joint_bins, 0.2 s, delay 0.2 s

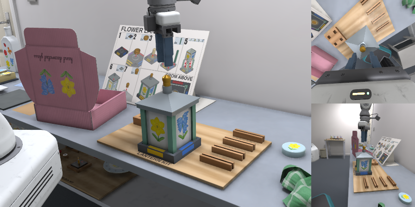R joints 39 22 111 0 47 22, 433 -302 265, 0 0 -100, -88 -48 0, 40. Torso joints 518. Base. Camera -460 -426 488, 92 16 -35, 15 -99 -6

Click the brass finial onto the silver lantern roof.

128 120 131 128 133 128 92 128 128 128 128
